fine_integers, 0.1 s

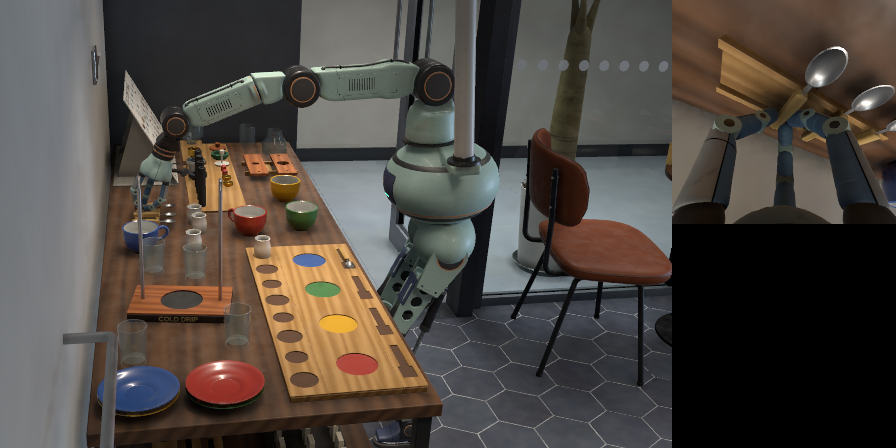R 775 125 28, 35 3 -93, -10 100 0, 10, tips 0 -16 146, 9 7 144, -8 7 144. Base. Camera 444 2246 834, -9 -92 -37, -100 7 5
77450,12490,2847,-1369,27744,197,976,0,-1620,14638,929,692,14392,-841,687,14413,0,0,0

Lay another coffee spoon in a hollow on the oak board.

77488,12495,5563,-1368,27735,198,14,0,-670,14211,868,120,14244,-771,19,14259,4,-4,0
